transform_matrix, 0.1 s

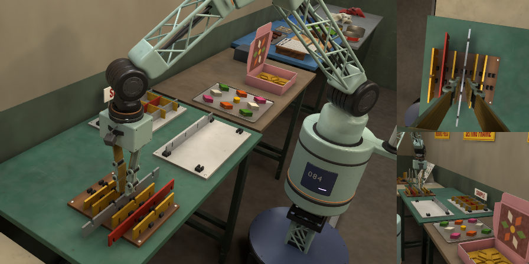R 792 -444 903, -1 0 -100, 0 -100 0, 18. Base. Camera 1462 109 1635, -76 -39 -52, -51 85 12
matrix: 1.000 -0.003 -0.013 0.792 -0.003 -1.000 -0.001 -0.444 -0.013 0.001 -1.000 0.903; gripper: 0.018
base: 0.000 0.000 0.000

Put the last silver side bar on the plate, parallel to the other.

matrix: 1.000 -0.004 -0.005 0.792 -0.004 -1.000 -0.001 -0.444 -0.005 0.001 -1.000 0.903
